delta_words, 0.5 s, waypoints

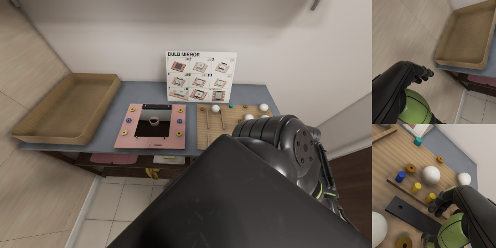R 413 577 332, 0 100 2, 6 -2 100, 36, tips 15 21 124, 24 73 125, 6 73 125, -10 40 66, -21 39 60. L -488 167 41, 0 100 0, 70 0 -72, 96, tips 15 12 123, 21 -106 124, 4 -106 125, -13 -107 122, -28 -104 102. Base. Head -44 55. Camera 618, 0 82 57, 100 0 0

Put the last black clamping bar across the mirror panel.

R left 1 down 20 away 1 ccw 1t500500500i500500501m500500500l500500500 L right 0 tipaway 0 B500500500 E501500
